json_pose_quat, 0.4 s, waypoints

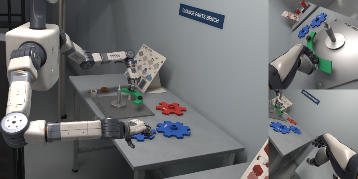R 560 -319 213, 31 40 -87, 53 68 50, 56, tips 15 11 125, 21 82 126, 4 82 125, -12 83 122, -27 85 109. L 491 582 95, 1 0 -100, -49 87 0, 21, tips 18 -28 124, 23 -68 126, 5 -60 124, -10 -43 55, -22 -42 51. Base. Camera 548 -1542 887, -2 94 -35, 100 5 8
{"right": {"position": [0.560, -0.319, 0.213], "rotation": [0.083, 0.314, 0.913, 0.246], "gripper": 0.056, "thumb": [0.015, 0.011, 0.125], "index": [0.021, 0.082, 0.126], "middle": [0.004, 0.082, 0.125], "ring": [-0.012, 0.083, 0.122], "little": [-0.027, 0.085, 0.109]}, "left": {"position": [0.491, 0.582, 0.095], "rotation": [0.006, -0.254, 0.967, 0.000], "gripper": 0.021, "thumb": [0.018, -0.028, 0.124], "index": [0.023, -0.068, 0.126], "middle": [0.005, -0.060, 0.124], "ring": [-0.010, -0.043, 0.055], "little": [-0.022, -0.042, 0.051]}, "base": [0.000, 0.000, 0.000]}

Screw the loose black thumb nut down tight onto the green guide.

{"right": {"position": [0.559, -0.320, 0.213], "rotation": [0.084, 0.314, 0.913, 0.247], "little": [-0.027, 0.084, 0.109]}, "left": {"position": [0.486, 0.578, 0.096], "rotation": [0.003, -0.098, 0.995, 0.000], "gripper": 0.000, "thumb": [0.016, -0.055, 0.115], "index": [0.021, -0.049, 0.121], "middle": [0.005, -0.050, 0.120]}, "base": [0.000, 0.000, -0.001]}
